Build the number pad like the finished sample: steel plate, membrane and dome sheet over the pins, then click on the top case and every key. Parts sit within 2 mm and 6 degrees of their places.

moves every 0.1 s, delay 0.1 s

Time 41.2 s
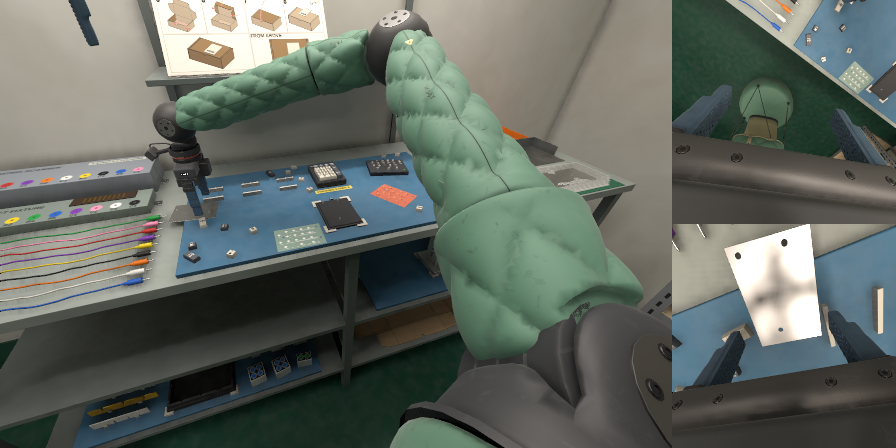C537 R409609408500600500481500598094e529516391 L412512340500600500577500563110e347487235

hold
hold
hold
hold
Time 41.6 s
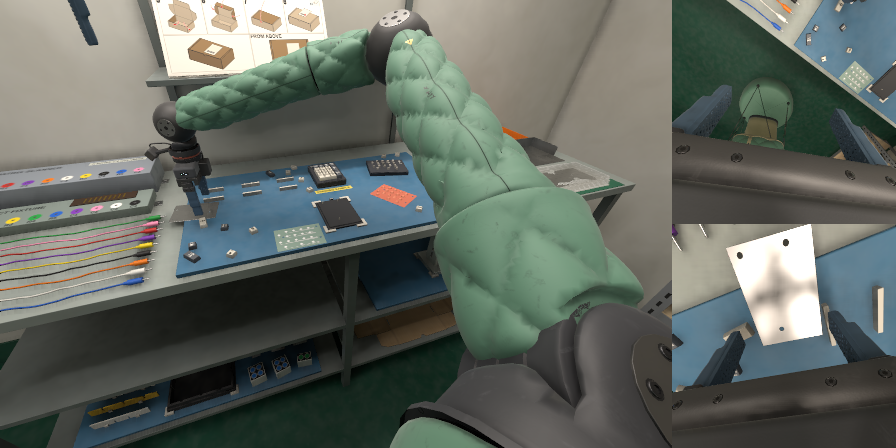C537 R409609408500600500481500598094e529516391 L412512340500600500577500563110e347487236

hold
R512492497
R526486496501500500500
R541481496
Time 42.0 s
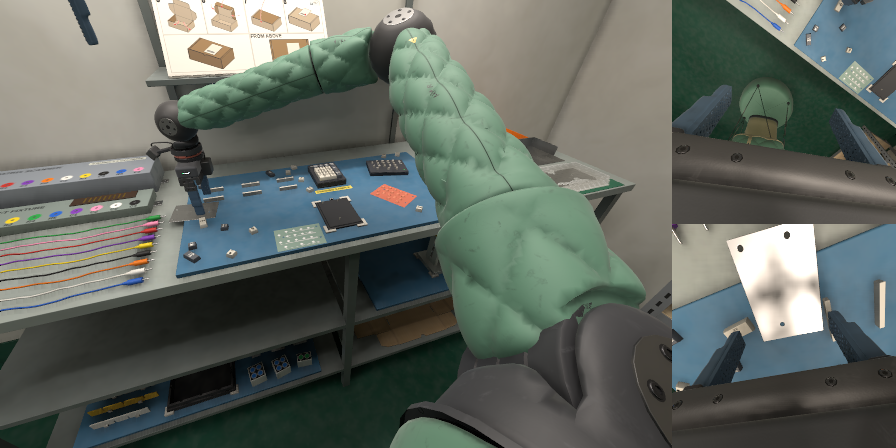C537 R412607408500600500481500598094e531515391 L412512340500600500577500563110e347487236

R549482494
R553482494
R553483494
R552483494e545490492
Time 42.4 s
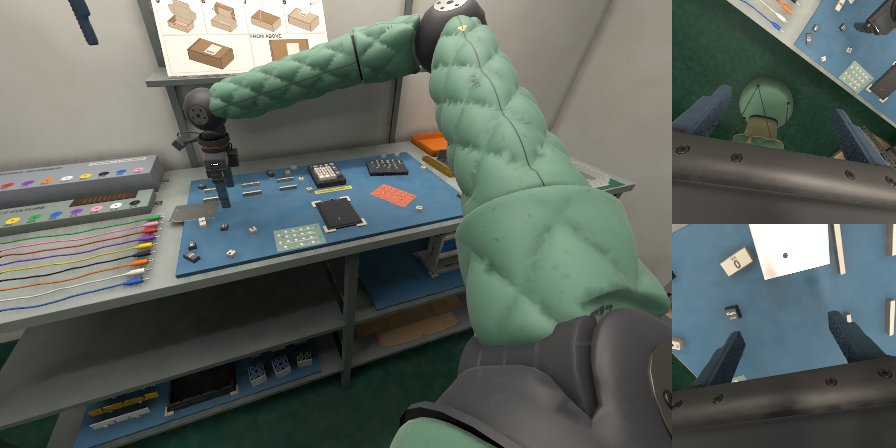C537 R431601406500600501481499598094e550511390 L412512340500600500577500563110e347487236

R553483494e545489490
R554482494
R553483494
R552485495
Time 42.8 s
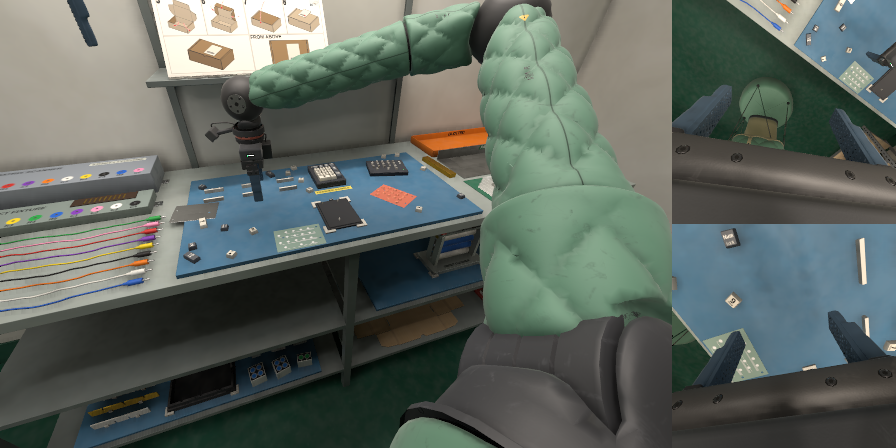C537 R450595404500600501481499598094e572507385 L412512340500600500577500563110e347487236

R552485495
R553487494
R553487493e550522487
R553489494
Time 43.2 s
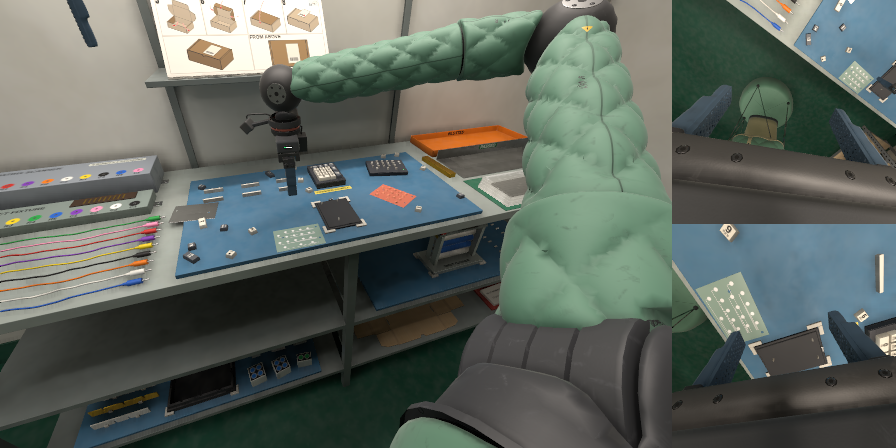C537 R472590403500600501481499598094e594511380 L412512340500600500577500563110e346487236

R554490494
R553491494
R553491494
R553492495
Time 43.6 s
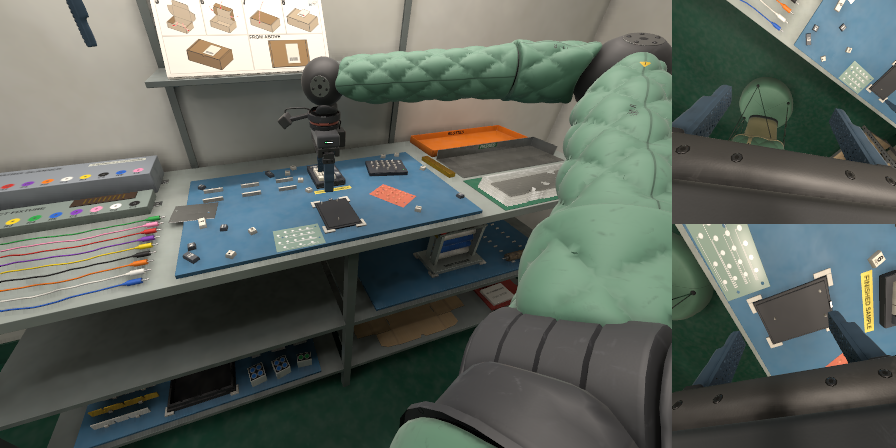C537 R496586400499600501481499598094e616523372 L411512340500600500577500563110e346487236

R552492494
R549493495
R544494495
R534495496
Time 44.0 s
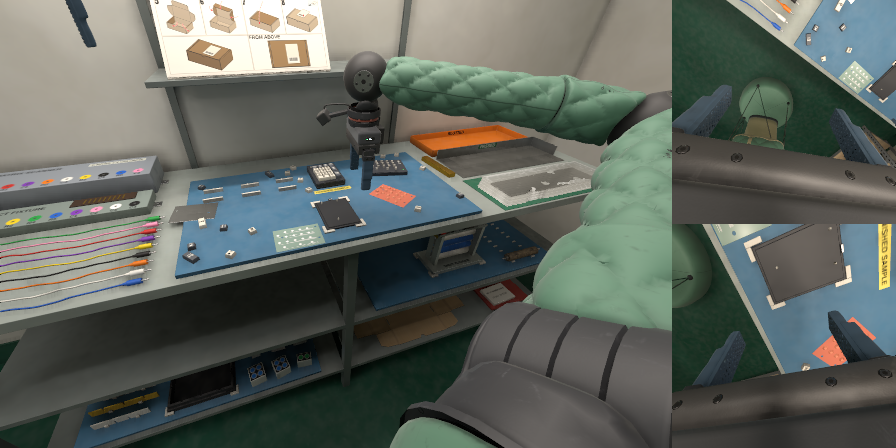C537 R516584398499600501481499598094e634542362 L411512340500600500577500563110e345488236

R523496497
R512497498
hold
hold
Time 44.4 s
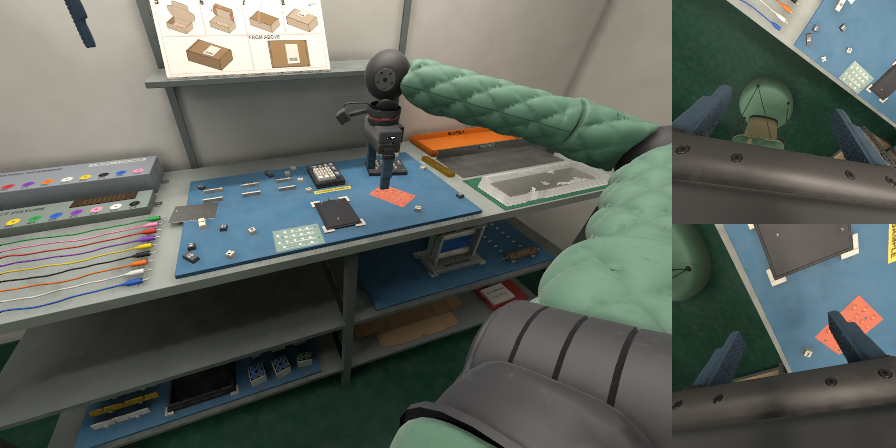C537 R524583398500600501481499598094e641554358 L411512340500600500577500563110e345488236

hold
hold
hold
hold
R500499499
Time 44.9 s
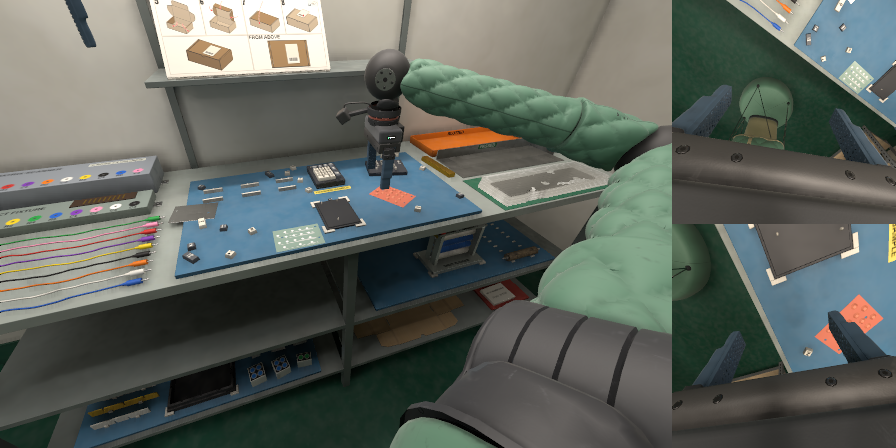C537 R524583398500600501481500598094e641554357 L411512340500600500577500563110e345488236

R500499499500501501500
hold
R501499498
hold
R501499499
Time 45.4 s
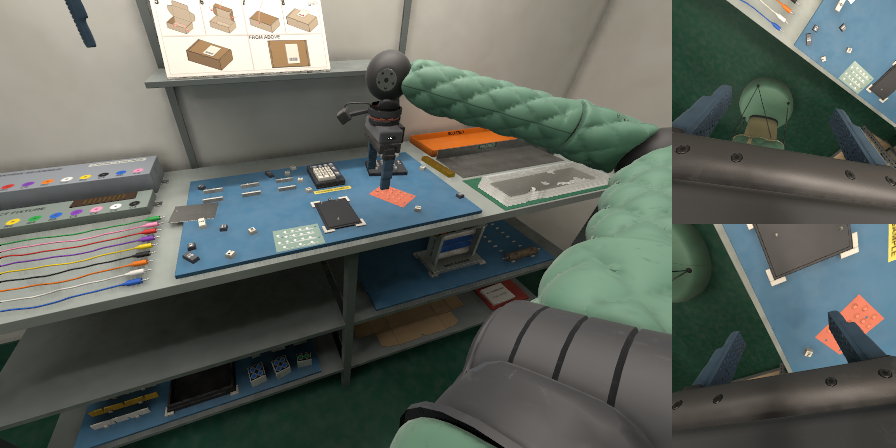C537 R524583398499600500482499598094e641554357 L411512340500600500577500563110e345488236

R501499499500501500500
hold
R501499498
R502499499499501500500
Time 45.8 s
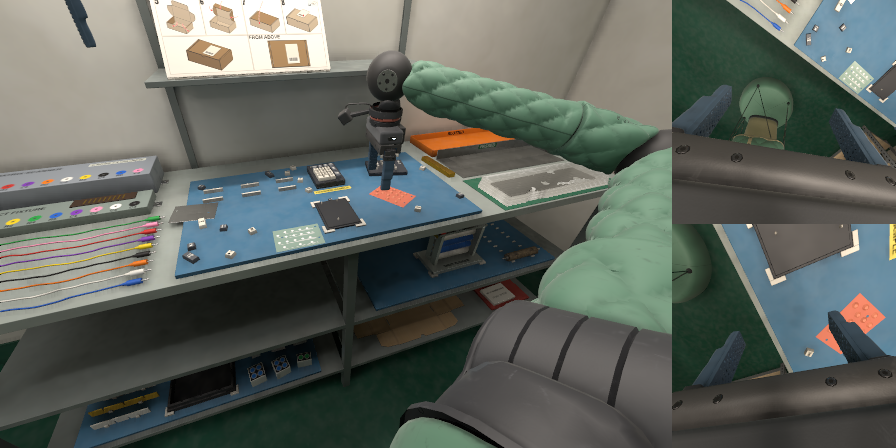C537 R525584398499600500482500598094e641555357 L411512340500600500577500563110e345488236

R502500499
R502500499500501501500
R501501498500501501500
R501500498
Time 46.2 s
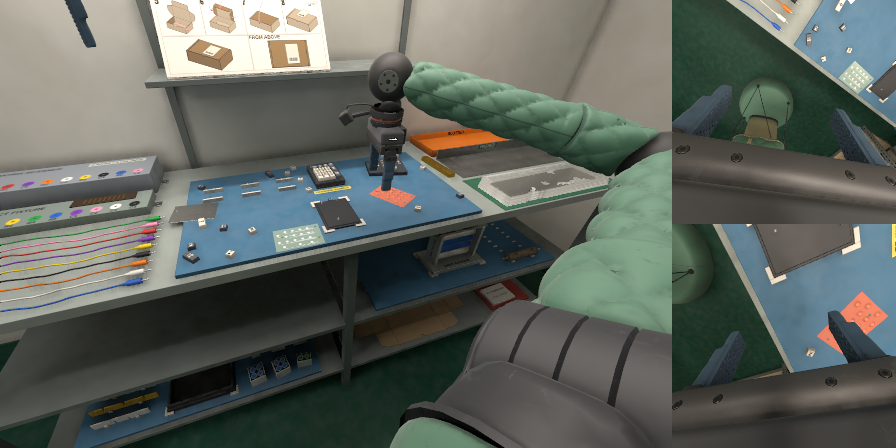C537 R526584398499600499483500599094e642556356 L411512340500600500577500563110e345488236

R501500499499501500500
R501501499499501501500
R501501498500502501500
R501501498500502501500
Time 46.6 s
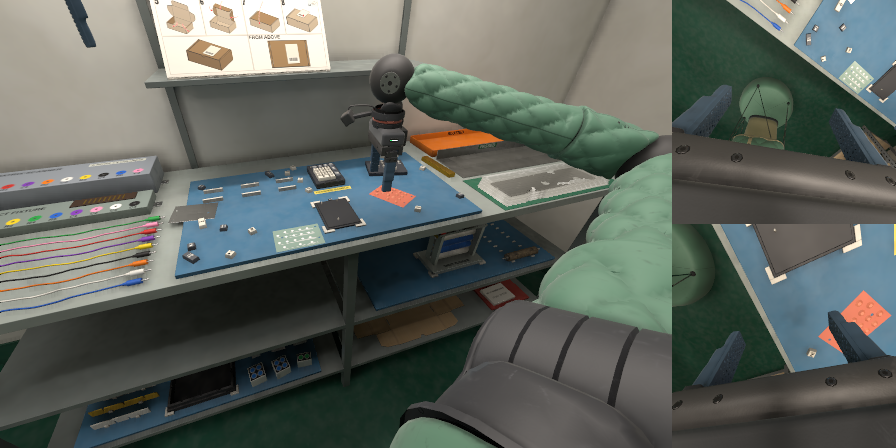C537 R526585398498600498485501599094e642558356 L411512340500600500577500563110e345488236

R500501498
R500501499499501501500
R499501498e498503502 Le501502505
R499502498499501501500
